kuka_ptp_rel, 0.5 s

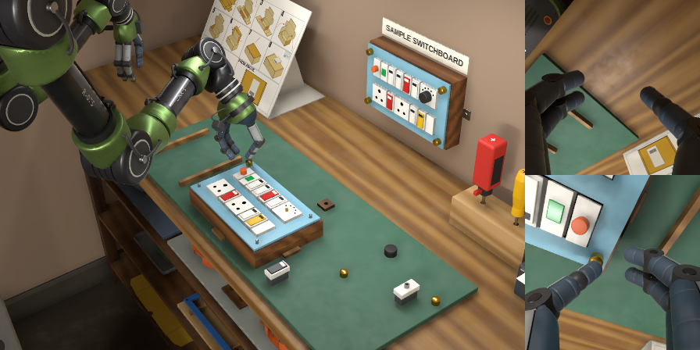R joints -33 17 82 -41 -99 -94, 528 -15 92, 1 -1 -100, -50 87 -1, 22, tips 0 -19 144, 12 20 147, -12 20 146. L joints 19 -2 119 -15 -80 -159, 460 385 167, 0 0 -100, 73 69 0, 56, tips 0 37 146, 12 -36 146, -12 -36 147. Torso joints 740. Base. Camera -131 -1194 1006, 42 69 -59, 83 -55 -6

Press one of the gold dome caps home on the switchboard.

R: PTP_REL {A1 0.16, A2 0.05, A3 2.81, A4 -0.36, A5 -1.61, A6 -0.32}
R: GRIP(25.3)
R: SET_thumb({thumb_x 0.0, thumb_y -2.2, thumb_z 1.6})
L: PTP_REL {A1 -0.03, A2 0.00, A3 0.08, A4 -0.02, A5 -0.08, A6 0.00}
L: GRIP(56.3)
